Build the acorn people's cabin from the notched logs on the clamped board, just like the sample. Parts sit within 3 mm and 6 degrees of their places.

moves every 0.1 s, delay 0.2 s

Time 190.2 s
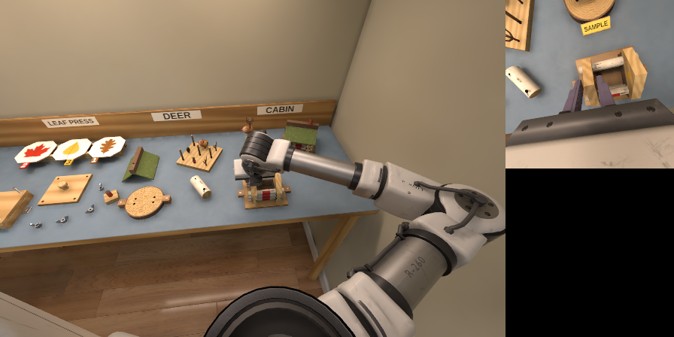C547 R500631361495591541599500511026e582575296

R466482509
R453489513
R448492514
R446494515501500500500
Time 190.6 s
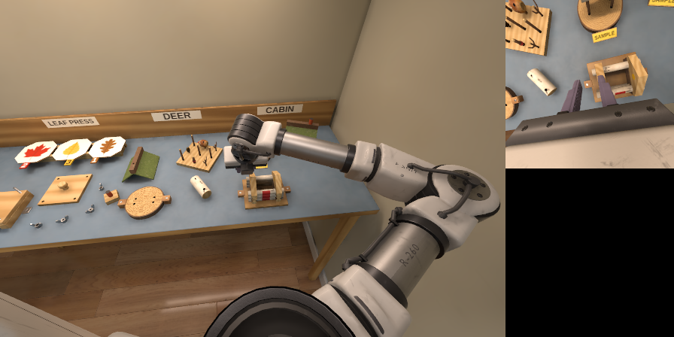C547 R490621364495591541599500511030e573570307

R447496515
R446498515
R446499514
R446499514
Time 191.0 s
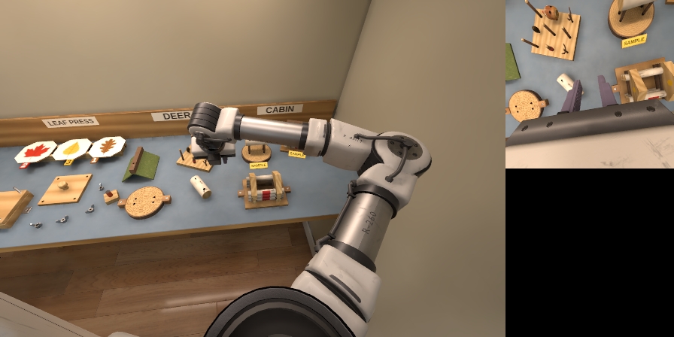C547 R468619370496591542599500511030e554567323

R446499514
R446500515
R447501515501499501500
R447501515
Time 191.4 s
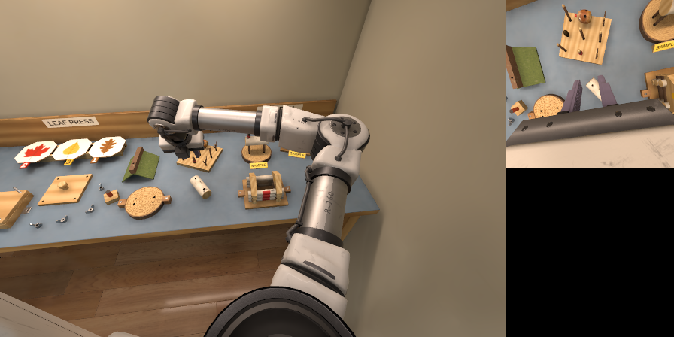C547 R445619376496591541599500511030e533567333

R447502514
R446503514501500500500
R446505515
R447507515
